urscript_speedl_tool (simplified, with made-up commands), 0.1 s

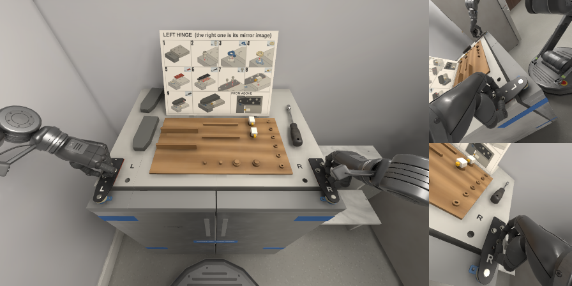R 343 461 264, 1 100 4, 10 -4 99, 4, tips 18 33 106, 18 59 108, 6 45 63, -10 43 56, -22 42 51. L -331 460 267, 6 100 -1, -100 6 5, 4, tips 17 -33 106, 18 -59 108, 6 -45 63, -10 -43 56, -22 -42 51. Base. Head 0 43. Camera 468, 0 76 65, 100 0 0

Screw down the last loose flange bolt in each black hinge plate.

right: speedl(in_tool([0.004, 0.004, -0.003, 0.01, 0.07, -1.35]), a=5)
right: rq_move(235)
right: set_thumb([0.000, 0.000, 0.000])
right: set_index([0.000, 0.000, 0.000])
right: set_middle([0.000, 0.000, 0.028])
right: set_ring([0.000, -0.015, 0.019])
right: set_little([0.004, -0.010, 0.023])
left: speedl(in_tool([-0.004, 0.000, 0.004, 0.00, -0.03, -0.51]), a=5)
left: rq_move(235)
left: set_thumb([0.000, 0.000, 0.000])
left: set_index([0.000, 0.000, 0.000])
left: set_middle([0.000, 0.005, 0.019])
left: set_ring([0.001, 0.006, 0.011])
left: set_little([0.003, 0.010, 0.010])
set_base([0.000, 0.000, 0.00])
set_head([0.00, 0.00])
